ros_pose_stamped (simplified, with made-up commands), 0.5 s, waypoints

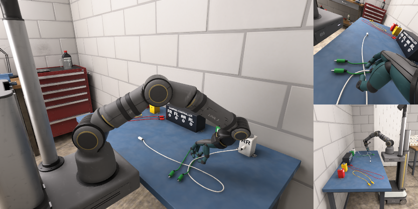R 385 -190 62, -44 8 -89, 25 97 -4, 12, tips 14 22 90, 14 57 92, 6 36 62. Base. Camera -120 -555 526, 60 72 -34, 76 -65 -2
pose: {position: {x: 0.3852, y: -0.1897, z: 0.0618}, orientation: {x: -0.126, y: -0.965, z: -0.011, w: 0.229}}
gripper: {position: 0.0117}
thumb: {thumb_x: 0.0142, thumb_y: 0.0221, thumb_z: 0.0905}
index: {index_x: 0.0144, index_y: 0.0566, index_z: 0.0916}
middle: {middle_x: 0.0055, middle_y: 0.0362, middle_z: 0.0621}
base: {forward: 0.0000, left: 0.0000, turn_left: 0.000}

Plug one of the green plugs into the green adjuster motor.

pose: {position: {x: 0.3479, y: -0.1752, z: 0.0483}, orientation: {x: 0.131, y: -0.968, z: 0.028, w: 0.214}}
gripper: {position: 0.0116}
thumb: {thumb_x: 0.0144, thumb_y: 0.0223, thumb_z: 0.0901}
index: {index_x: 0.0140, index_y: 0.0571, index_z: 0.0915}
middle: {middle_x: 0.0055, middle_y: 0.0369, middle_z: 0.0615}
